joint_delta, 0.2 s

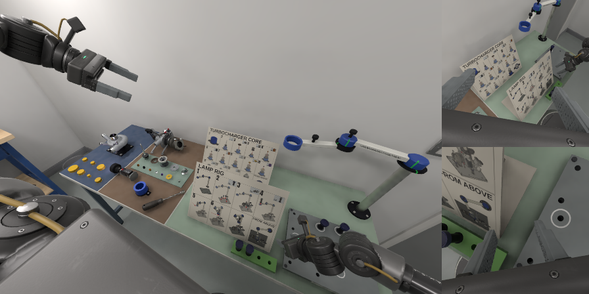R joints 55 30 -94 108 -40 -45 -85, 456 -74 116, 35 35 -87, 71 -70 0, 54. L joints 64 101 -24 107 -69 43 -107, 401 496 645, 58 -60 -55, -75 -65 -9, 110. Torso joints 940. Base. Camera 123 41 823, 65 36 -67, 49 -87 0

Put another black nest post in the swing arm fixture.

R489464483532486474487500 L501501499500500500500500 B500500500
